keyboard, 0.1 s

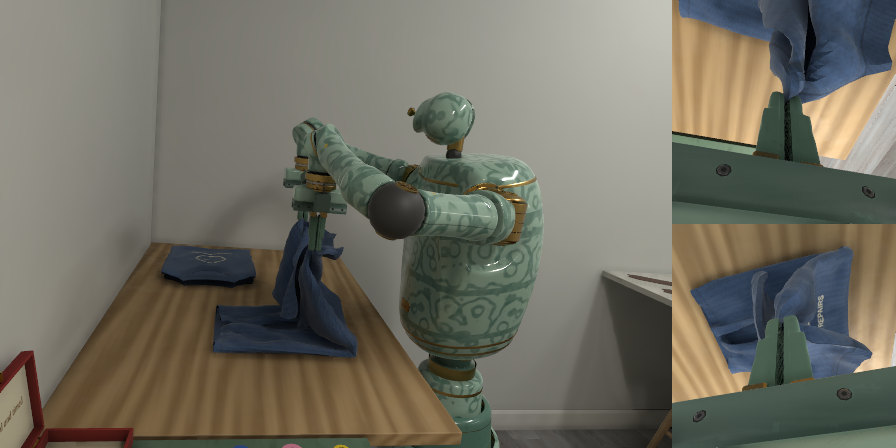R -60 248 1334, 1 100 0, 98 -1 22, 3. L -16 259 1077, 0 100 0, 98 0 18, 3. Base. Camera 1319, 2 19 98, 99 -11 0

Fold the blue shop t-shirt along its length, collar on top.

R> d8 r4 s2 q1 x1 L> d2 s2 x1
